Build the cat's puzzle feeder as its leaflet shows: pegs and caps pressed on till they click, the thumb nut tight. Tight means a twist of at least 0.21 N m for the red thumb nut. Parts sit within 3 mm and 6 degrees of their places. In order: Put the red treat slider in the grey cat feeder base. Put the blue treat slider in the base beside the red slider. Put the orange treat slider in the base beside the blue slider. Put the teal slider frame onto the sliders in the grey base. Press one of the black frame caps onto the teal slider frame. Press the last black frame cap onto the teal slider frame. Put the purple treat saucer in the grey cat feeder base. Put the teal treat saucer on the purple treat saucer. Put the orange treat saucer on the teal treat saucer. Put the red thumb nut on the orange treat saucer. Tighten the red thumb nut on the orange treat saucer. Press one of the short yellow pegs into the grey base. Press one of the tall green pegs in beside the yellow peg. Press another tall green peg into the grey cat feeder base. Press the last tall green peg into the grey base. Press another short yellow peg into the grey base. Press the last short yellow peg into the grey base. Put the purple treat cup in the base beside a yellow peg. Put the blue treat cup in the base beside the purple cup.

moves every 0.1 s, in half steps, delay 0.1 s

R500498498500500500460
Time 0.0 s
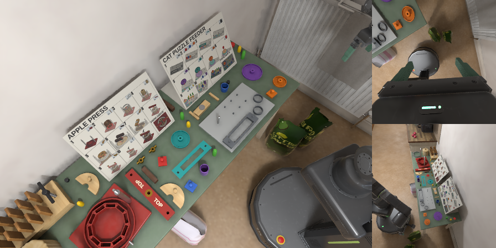C564 R669693419500600500592500540110e656593337

R489502493500500500460
R474506487500500500460
R451512478500498500460
R427518469500494500460
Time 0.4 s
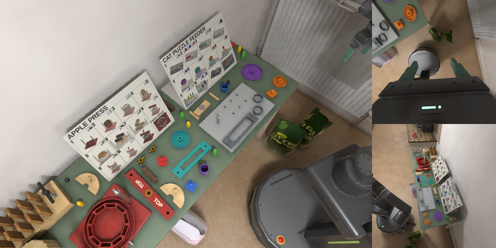C564 R665694417500600500592500540074e655593336

R413522463500488500460
R406522460500484500479
R404524458500478502500
R404524458500472502500
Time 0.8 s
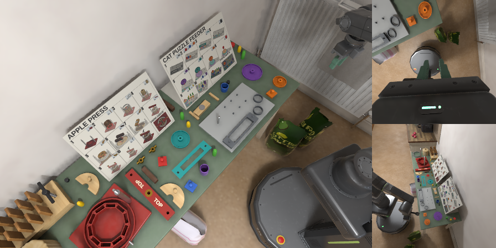C564 R646699409501600500587500549026e651592331

R404524460500470502500
R402524460500470500500
R404526458500468500500
R404526460500468502500
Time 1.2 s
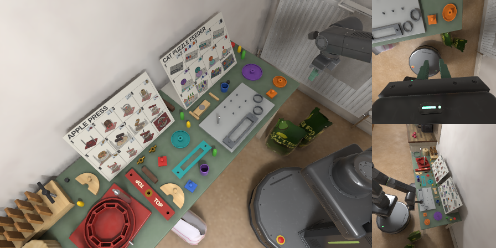C564 R624705400501600500574499567026e646592328

R404524460498468502500
R402524460498468502500
R404526460500468502500
R404524460500468502500
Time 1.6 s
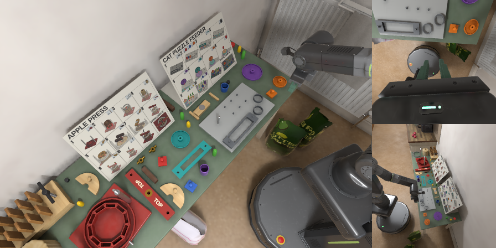C564 R603711391501600500555500583026e639593329

R404524460500468502500
R402524460500468502500
R404526460498468502500
R404526460498468500500
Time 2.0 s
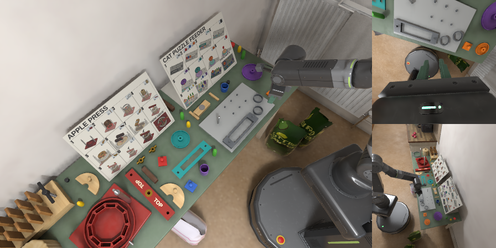C564 R581716382500600500533499594026e628595329

R404524462500468500500
R404524460500468502500
R404524460500468502500
R404524462498468502500
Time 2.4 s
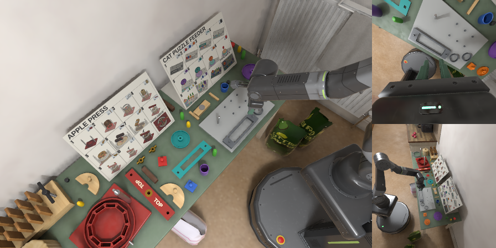C564 R560722373501600500510500600026e614600329

R404524462498468502500
R406524460500468502500
R406524460500468502500
R406524460500468502500
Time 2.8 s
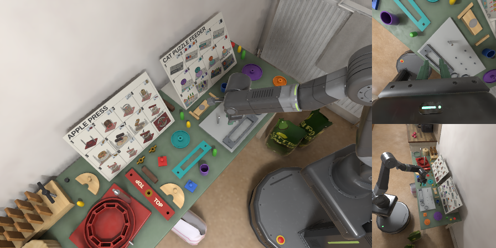C564 R539728364501600500485500599026e600608327

R406524462500468500500
R406524462500468500500
R406524460498470502500
R406524460498470502500
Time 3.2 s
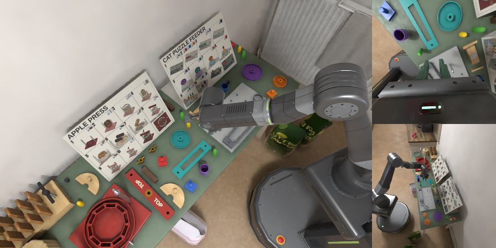C564 R517734355501600500461500592026e586618324

R406524460500468502500
R406524460500468502500
R406524462500470502500
R406524462500472502500
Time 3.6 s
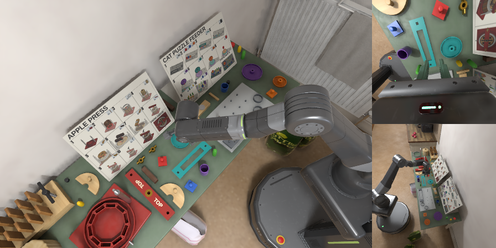C564 R496739346501600500440500580026e572631320

R406524460500476502500
R408524459500482500500
R419528464500488500500
R432532470498492502500
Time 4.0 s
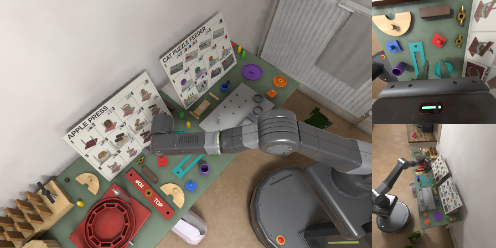C564 R475745337501600500428501569026e560651315

R453532480
R478530489500498502500
R494520497
hold
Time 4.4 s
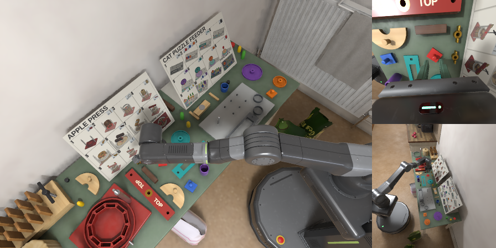C564 R466753334501600500425500567026e553668313

hold
hold
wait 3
R504496499
R506496499
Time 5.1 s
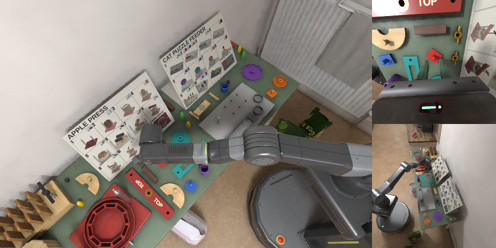C564 R466753334500600500426500567026e553669313

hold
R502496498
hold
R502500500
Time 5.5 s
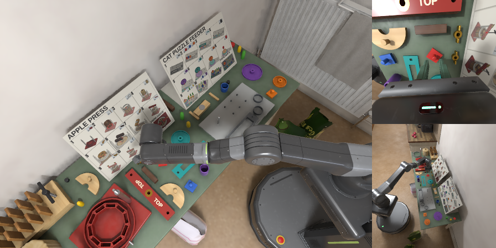C564 R466753334500600500426500567026e553668313

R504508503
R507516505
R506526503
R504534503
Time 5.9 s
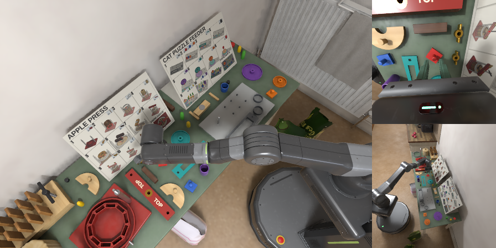C564 R467755334500600500426500567026e553669313

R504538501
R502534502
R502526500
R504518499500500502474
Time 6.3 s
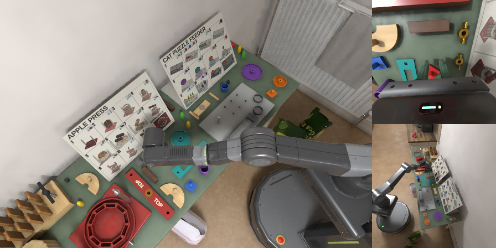C564 R467764335500600500426500567026e552673314

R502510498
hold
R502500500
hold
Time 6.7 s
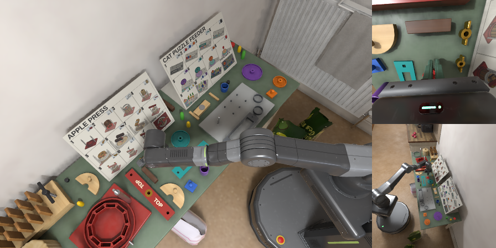C564 R467766335499600500426500567000e552675314

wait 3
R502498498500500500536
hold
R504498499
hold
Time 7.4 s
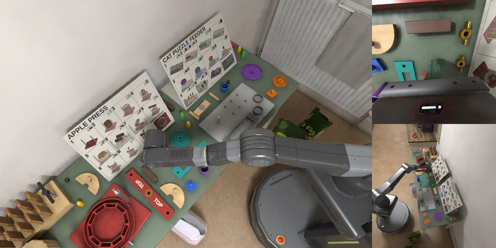C564 R467766335500600500426500567000e552675314

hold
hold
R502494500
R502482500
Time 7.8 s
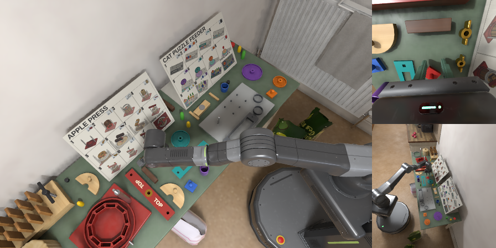C564 R467766335500600500426500567036e552674314

R502468500
R504454498
R506446501500500500490
R517450510
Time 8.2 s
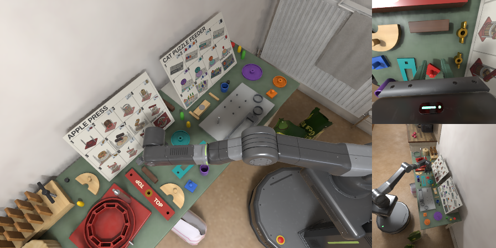C564 R467760335500600500426500567036e553671314

R533466520
R541478525
R542490527
R531504520
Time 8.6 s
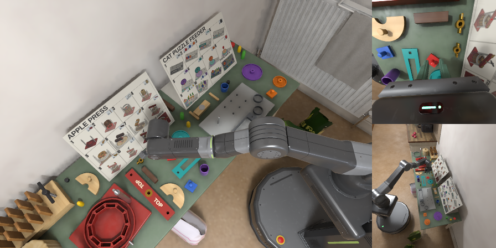C564 R473752339499600500426500567026e556659316

R517510508
R506506501
R502500500
hold
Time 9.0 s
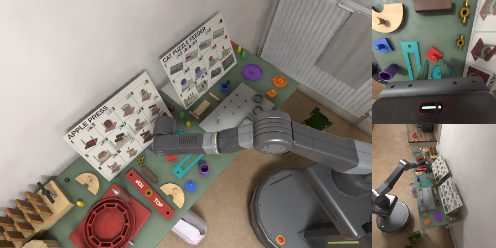C564 R477754342500600500426500567026e558656317

hold
R504506499500502500500
R504514499
R504524499
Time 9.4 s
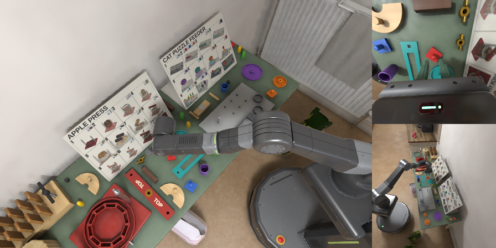C564 R477755342500600500426500567026e558656317

R502532500
R502534500
R502530500500500500500
R504524499
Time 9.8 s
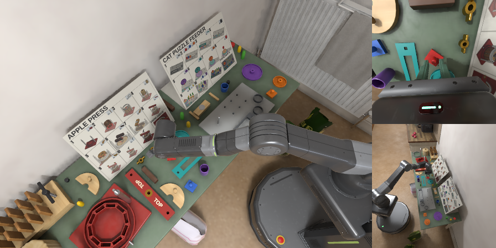C564 R477762342500600500426500567026e556660317

R502518500500500500474
R502510500
R502504500
hold
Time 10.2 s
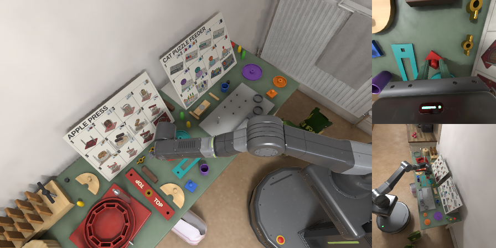C564 R477766342500600500426500567023e555663318

hold
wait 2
R502482500
R506464499
R518444502500504500500
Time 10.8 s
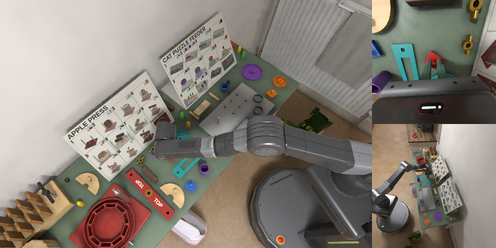C564 R477765342500600500426500567014e555662318

R533434508500512500500
R559438517500522500500
R581454522500530500500
R594472524500534500500
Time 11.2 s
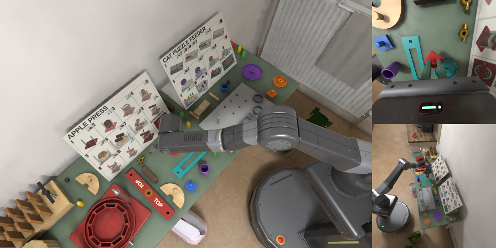C564 R484753344500600500433500574014e561648319

R598484526500534498500
R600494526500534498500
R600500526500534498500
R600502526500534500500
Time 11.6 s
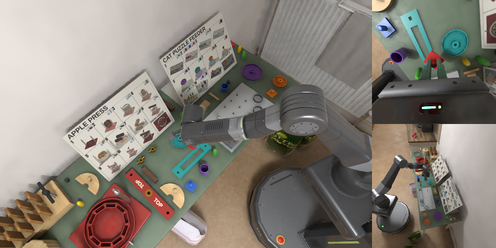C564 R505749350500600500454500589014e572632322

R600500528500536500500
R600500526500536498500
R598502526500534498500
R598504526502532500500
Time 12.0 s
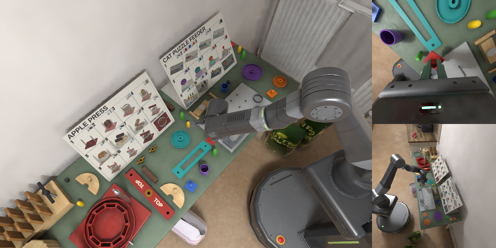C564 R527750356500600499480501598014e582622326

R594506526502532500500
R581514522500524500500
R563524516500514500500
R537528507500506498500
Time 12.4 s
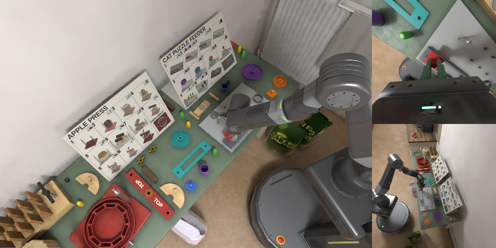C564 R547752362499600500503500600014e589617330

R516526502
R504514499500500500500
hold
R502498500
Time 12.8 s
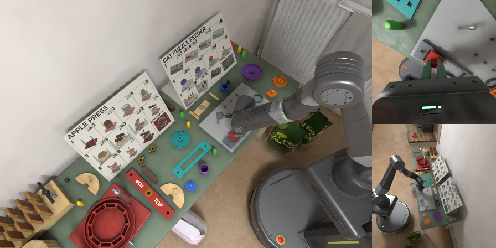C564 R552757363500600500506500600014e587619333

hold
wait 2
R502498498
R503498496
R503502496
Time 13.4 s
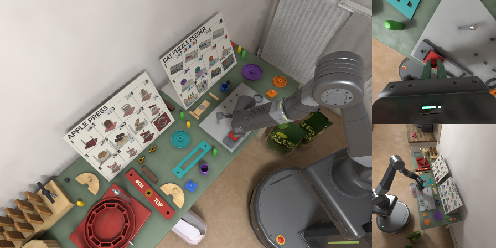C564 R552757363500600500505500600014e588619333

R502504498
R502506500
R502508500
R502512500
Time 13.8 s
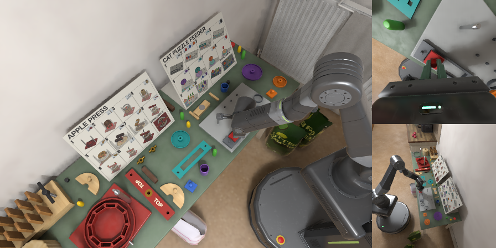C564 R552759362500600500505500600014e587619332

R502514500
R502514500
R502510500
hold
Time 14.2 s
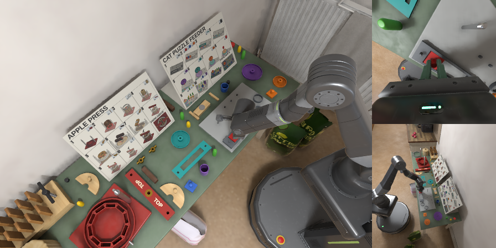C564 R552762362500600500505500600014e585621333

hold
R502500500500500500514
R502500500500500500510
hold
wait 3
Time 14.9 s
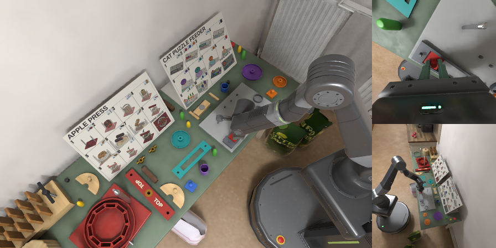C564 R552762362500600500505500600024e584622333

R502494500
R502482500
R502468498
R495454491
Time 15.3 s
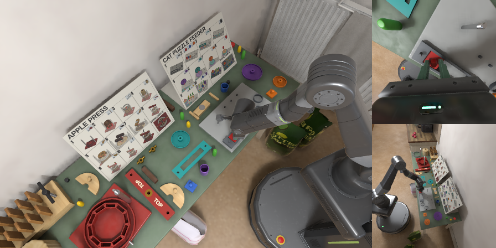C564 R552761362500600500505500600024e585621333

R486448482500496500503
R465458462500488500500
R446472442500478500500
R437486429500472500500
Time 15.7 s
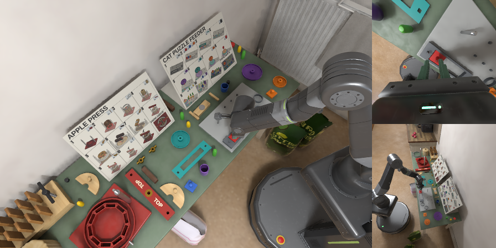C564 R548751358500600500501500600024e590615328

R434494428500470500500
R434498428500468500500
R434498426500468502500
R434498426500468502500
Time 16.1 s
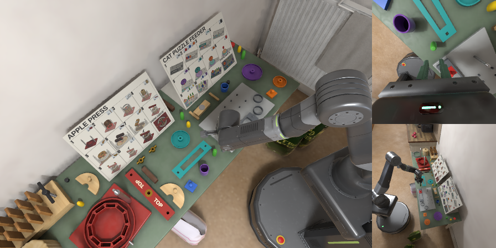C564 R533749342501600500478500598027e585618318

R432496426498468500500
R432496428498468500500
R432498428500468502500
R434498428500470502500
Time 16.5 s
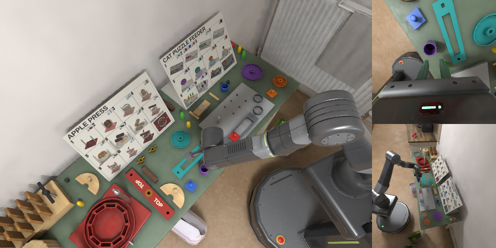C564 R517749326500600500455500589027e579623308

R437500429498472500500
R444508439498478500500
R455516451500486502500
R474522471500492502500
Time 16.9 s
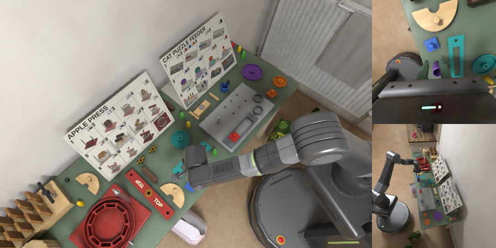C564 R503750310500600500438500578027e573630300

R490522487
R498512498
R500502500
hold
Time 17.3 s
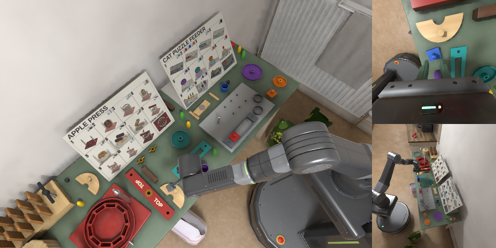C564 R500754306500600500435500576027e569635297

hold
R502506502
R502514500
R502526500
R502532500
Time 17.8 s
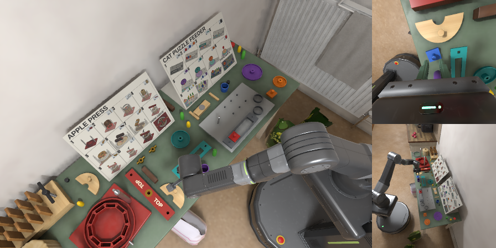C564 R500756306500600500435500576027e569636297

R500534500
R500530500
R502526502
R502518502500500500473
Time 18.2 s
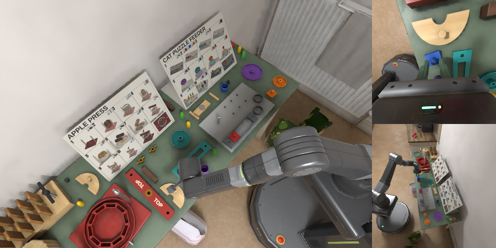C564 R499763306500600500435500576027e566640297

R502510500
R502504500
R502502500
hold
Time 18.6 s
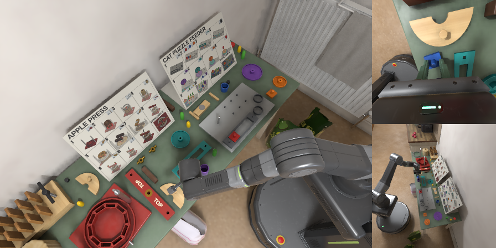C564 R499766306500600500435500576027e565642297

hold
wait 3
R502482500
R504460501500498500500
R514436512500492500500
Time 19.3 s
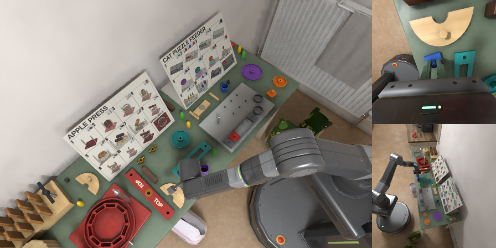C564 R499765306500600500435500576013e565641297

R526424527500484500500
R540432541500476500500
R548448548500468500500
R553464554500464500500
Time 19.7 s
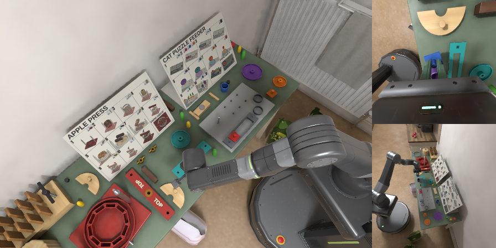C564 R505751312500600500426500568013e573630301

R554474558500464500500
R556480559500464498500
R558484559500462500500
R558490559502462500500
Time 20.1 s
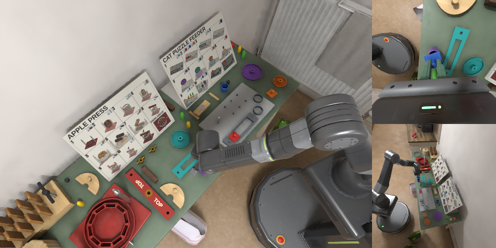C564 R516745324500600499411500545013e581621308

R558492559502464500500
R556492559500464500500
R558492559500464500500
R558494559502464500500
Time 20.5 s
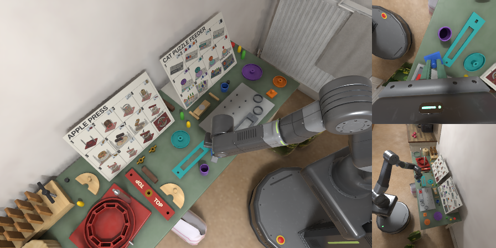C564 R529743338500600500402500517013e587615315

R558494557502464500500
R558496557500462500500
R558496559500462500500
R558502559500464500500
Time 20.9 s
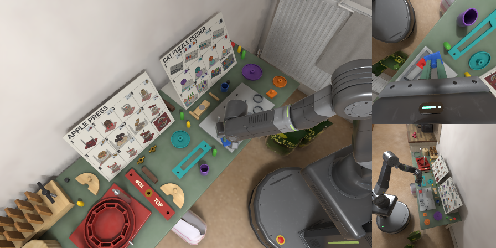C564 R541742351500600500401500489013e593612322

R558510559502464498500
R556520557502464500500
R553530556500466500500
R544544545500472500500
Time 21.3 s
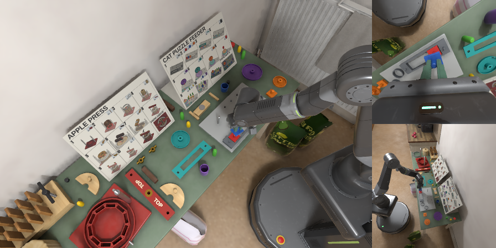C564 R553744364500600500408500462013e596611330

R532556530500482500500
R518548516502492500500
R507534505
R502516500
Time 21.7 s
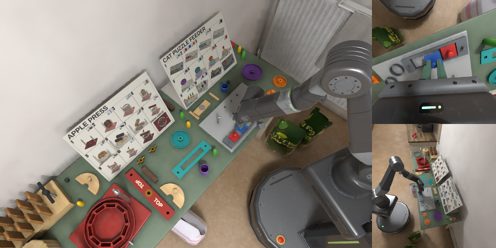C564 R560755371500600500414500449013e593616338

hold
R504498498
hold
hold
